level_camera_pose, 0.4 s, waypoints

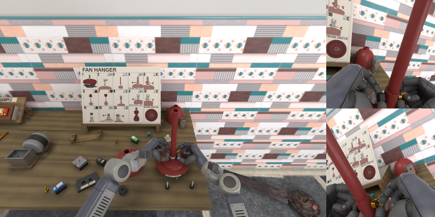R 58 541 416, -90 33 28, 19 -26 95, 0, tips 18 38 106, 19 50 107, 7 45 62, -10 43 56, -22 41 51. L 28 529 409, 81 57 12, -1 22 -97, 5, tips 17 -32 107, 18 -60 108, 6 -45 63, -10 -43 56, -22 -41 51. Base. Head 0 36. Camera 1378, 0 59 81, 100 0 0
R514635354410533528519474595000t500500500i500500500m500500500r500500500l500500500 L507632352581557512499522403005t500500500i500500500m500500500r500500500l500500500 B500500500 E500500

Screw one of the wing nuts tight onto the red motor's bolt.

R515636353410540517520504598000t503513493i503486490m500499501 L507632353581550530499552415000t501484491i504517488
